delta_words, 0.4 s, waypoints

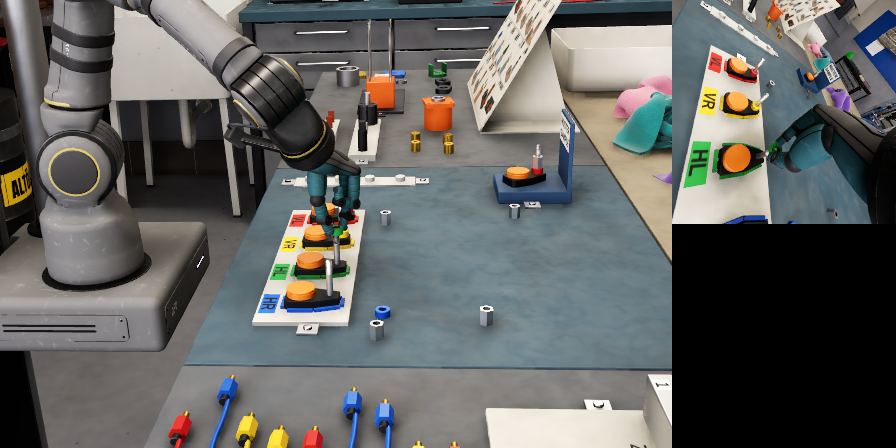R -14 398 1014, 0 100 0, 71 0 71, 5, tips 13 26 104, 13 50 106, 5 38 53. Base. Camera 469, -1 37 93, 100 4 0

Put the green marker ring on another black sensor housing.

R down 7 near 1 cw 1 close 5t501511497i502490497m500500500 B500500499
